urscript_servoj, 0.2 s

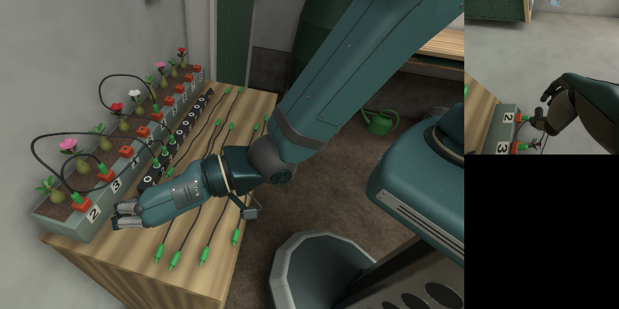R joints -64 37 118 -52 -50, 355 562 996, 71 41 -56, -23 90 36, 6, tips 18 32 107, 18 62 108, 6 44 74. Torso joints 657. Base. Camera 112 580 1335, 50 -47 -72, -64 -77 6
servoj([-1.1117, 0.6418, 2.0672, -0.9043, -0.8643])
rq_move(238)
set_thumb([0.018, 0.032, 0.107])
set_index([0.018, 0.062, 0.108])
set_middle([0.006, 0.044, 0.074])
set_torso([0.657])
set_base([0.000, 0.000, 0.0000])

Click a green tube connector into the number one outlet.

servoj([-1.1068, 0.5971, 2.0979, -0.8135, -0.5811])
rq_move(239)
set_middle([0.006, 0.044, 0.075])
set_base([0.000, 0.000, -0.0003])
